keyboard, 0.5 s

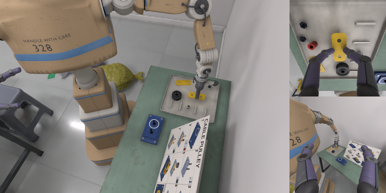R -448 470 352, 94 7 32, 32 0 -95, 126, tips 0 -74 146, 0 74 147. L 224 940 599, 0 100 0, -28 0 -96, 22, tips 0 22 146, 0 -16 147. Base. Camera 993, -7 84 53, 100 8 0

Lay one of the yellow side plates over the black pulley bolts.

L> a62 r18 s31 e20 x15
